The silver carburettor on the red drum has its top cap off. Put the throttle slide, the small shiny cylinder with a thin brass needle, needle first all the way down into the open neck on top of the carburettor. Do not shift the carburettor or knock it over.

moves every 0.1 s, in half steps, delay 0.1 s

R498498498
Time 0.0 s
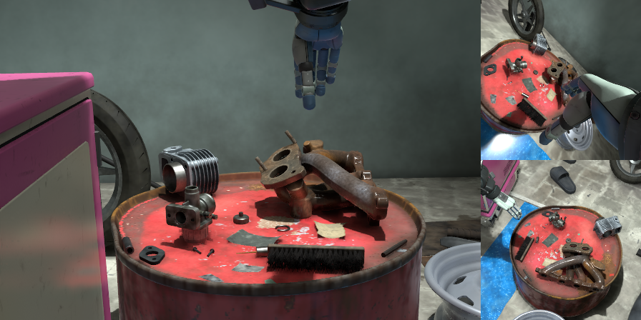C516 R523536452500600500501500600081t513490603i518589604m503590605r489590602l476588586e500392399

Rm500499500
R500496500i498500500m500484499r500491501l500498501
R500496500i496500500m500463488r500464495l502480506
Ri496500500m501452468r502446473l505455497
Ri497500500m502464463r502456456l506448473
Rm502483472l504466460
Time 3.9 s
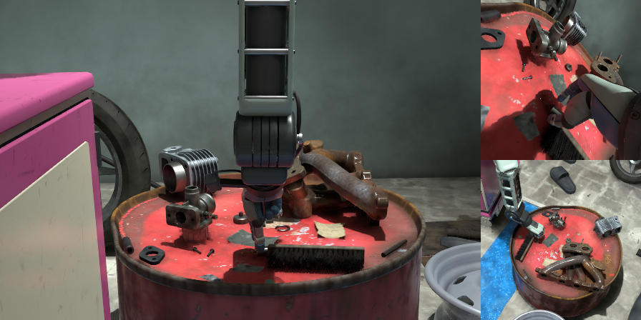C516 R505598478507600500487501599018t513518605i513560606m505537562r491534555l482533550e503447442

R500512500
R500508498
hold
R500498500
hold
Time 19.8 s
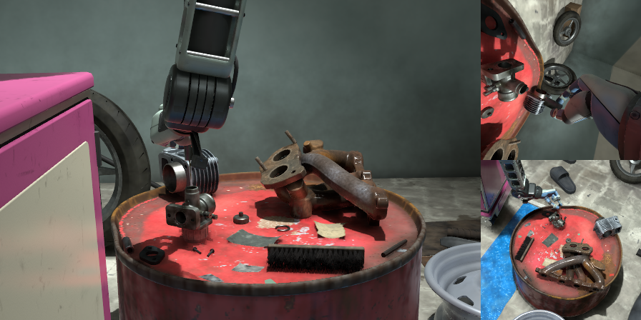C516 R477563498534546582406509534004t513529604i513552605m506538553r491535547l482535543e503434438

R500514498498500500500
R500518498
R500522496
R500526496
R498524496
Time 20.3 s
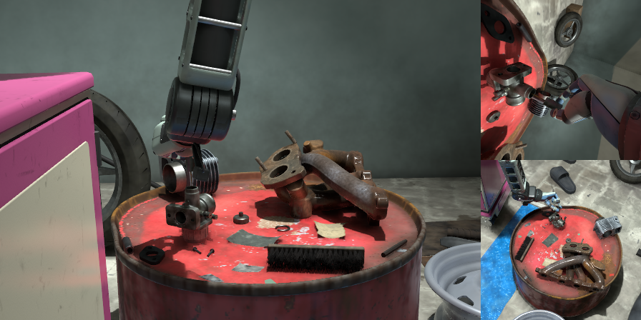C516 R477568497534548581406509533004t513529604i513552605m506538553r491535547l482535543e503439439

R498520496
R500516496e508520499
R500508498
hold
hold
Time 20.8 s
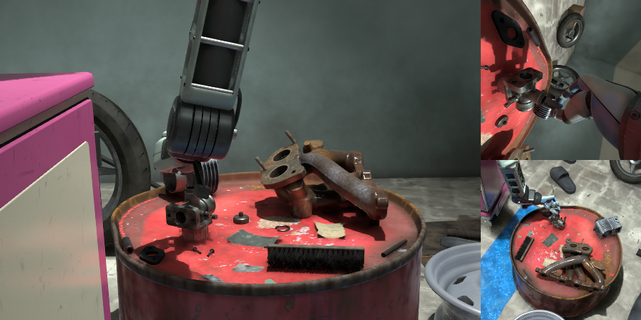C516 R477574497534548581406509533004t513529604i513552605m506538553r491535547l482535543e505444440

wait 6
R500500500
R500504500
hold
hold
R498498500t503511496r500501500
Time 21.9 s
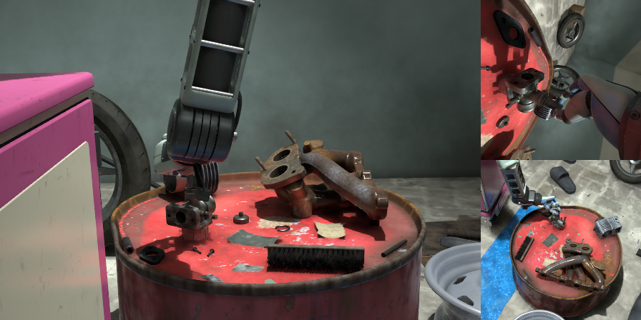C516 R477575497534548581406509533004t513529604i513552605m506538553r491535547l482535543e505445440

hold
R498498500502500500500
R498498500506500500500
R500496500506500500500
R502496500506500500500
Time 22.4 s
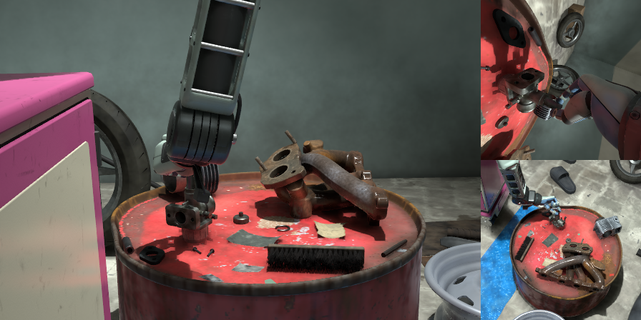C516 R477575497533546582406508534004t514528604i513552605m506538553r491536547l482535543e505446440

R500498498508500501500
R496500498510500501500
R498498498510500503500
R500498498510500503500
R500498496510500501500
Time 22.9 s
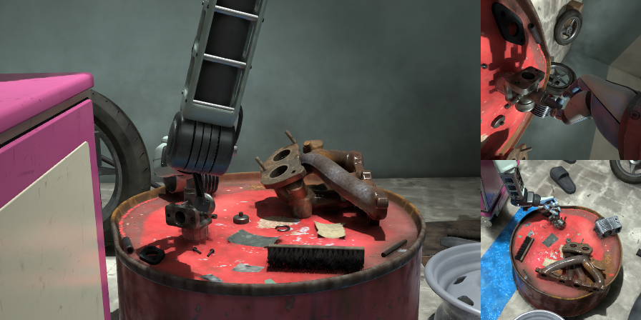C516 R477575497533541585406505534004t514528604i513552605m506538553r491536547l482535543e507450439

R498500498508500501500
R498500498506500500500t500511497
R500500498508500501500
R500500496
R500500496504500502500
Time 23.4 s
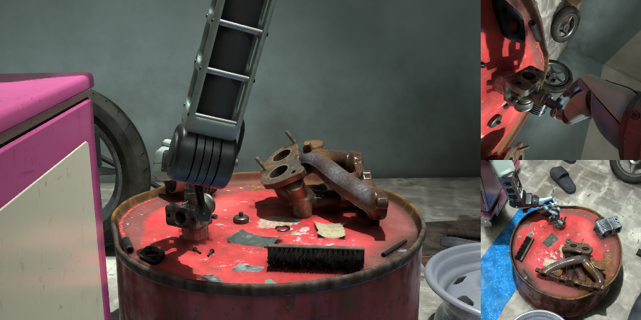C516 R477575497533534588406501534004t513528604i513551605m506538553r491536547l482535543e510455437

hold
hold
hold
R498498500498500498500
R498500498
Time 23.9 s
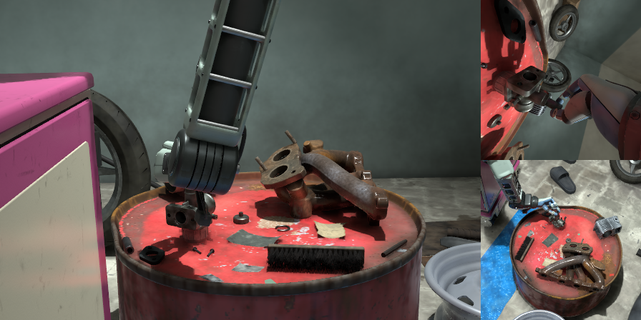C516 R478576496532533589406500534004t513528604i513551605m506538553r491536547l482535543e510456437

R498502498498500500500
R498504498498500500500
R498504500498498500500
R498504500498498500500
R500504500498500500500
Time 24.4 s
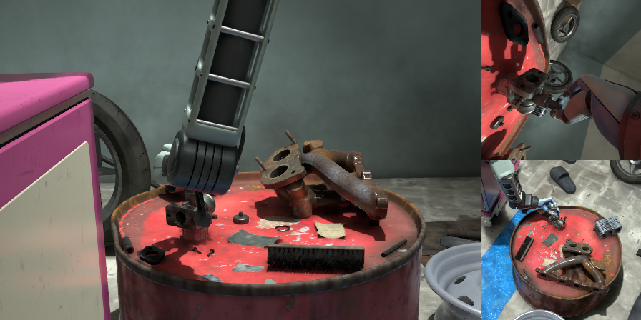C516 R477577496532535588406501534004t513528604i513551605m506538553r491536547l482535543e510456437

R500504498
hold
hold
R500498500
hold
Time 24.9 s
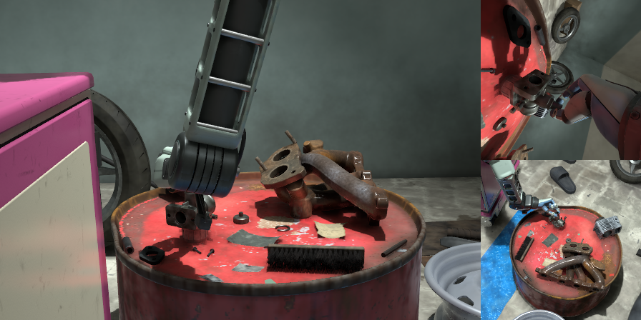C516 R477578496532536588406501534004t513528604i513551605m506538553r491536547l482535543e510457438

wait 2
Rt501506498i501494498
Rt499500500i500499500
Rt500498500i500502500
Rt500497500i500503500
Rt500496500i500504500
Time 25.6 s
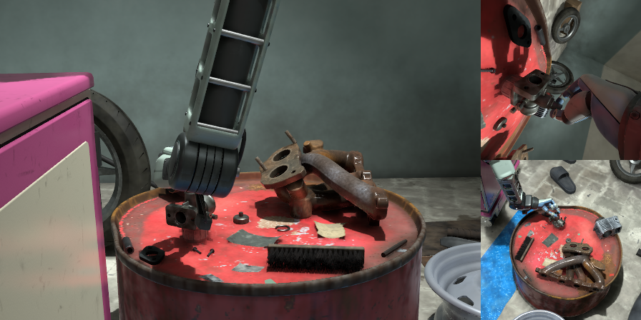C516 R477578496532536588406501534006t513527605i513553606m506538553r491536547l482535543e510457438

Rt500492500i500507500m500499502r500500501l500500501
Rm500499505r500499504l500499503
Rm500498506r500499503
Rm500499506r500499505l501499504
Rm499500505r500500503l501499503
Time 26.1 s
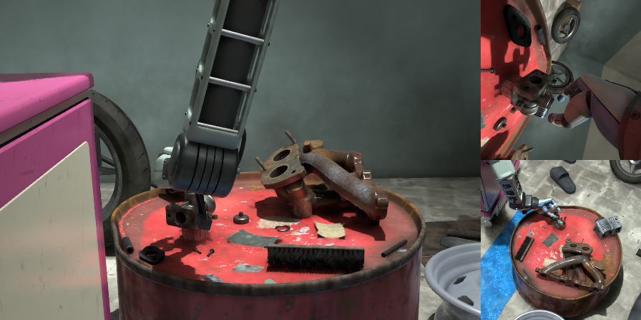C516 R477578496532536588406501534017t513519605i513560605m506537557r491535550l482534546e510457438

Ri499500500r500501503l501499503
Rr500500502
hold
Rl500500501
R498490498r500499501
R496478496
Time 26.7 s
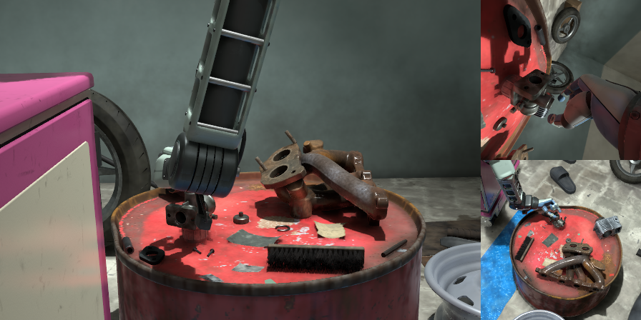C516 R477578496532536588406501534018t513518605i512561605m505536562r492535554l482533549e510457438

R496462494498500500500
R495450490492500503500
R495440486484500505500e491418487
R493434481475500508500
R491430481471500510500
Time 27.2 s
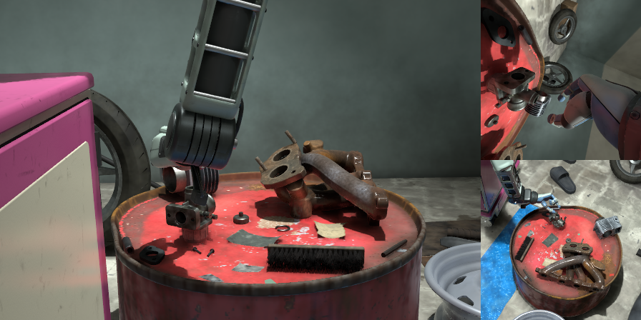C516 R476568494531542585406502534018t513518605i512561605m505536562r492534555l482533550e508444436

R491430481469500512500
R493436481471500510500
R495446484475500508500
R495462490483500507500
R498480494492500503500
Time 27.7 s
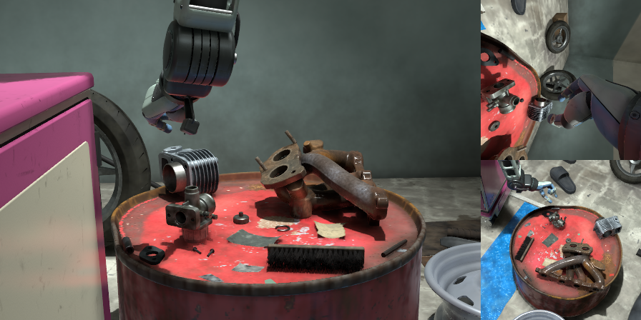C516 R474553488527565571406502534018t513518605i512561605m505536562r492534555l482533550e500418431

hold
hold
hold
hold
hold
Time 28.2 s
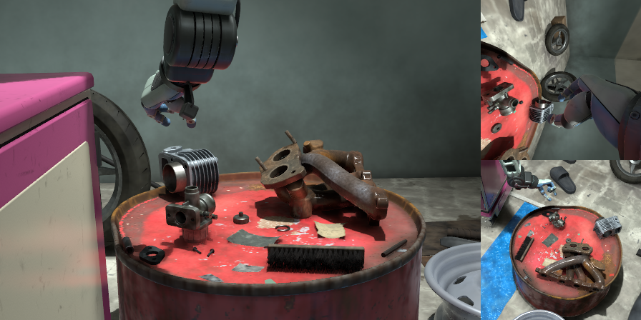C516 R474551488526568569406501534018t513518605i512561605m505536562r492534555l482533550e499414430

hold
hold
hold
hold
hold
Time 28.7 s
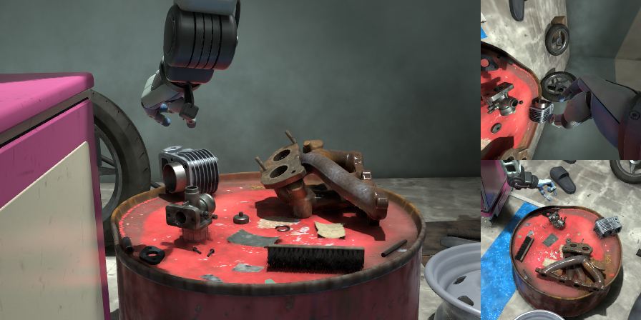C516 R474551488526568569406501534018t513518605i512561605m505536562r492534555l482533550e499414430

done
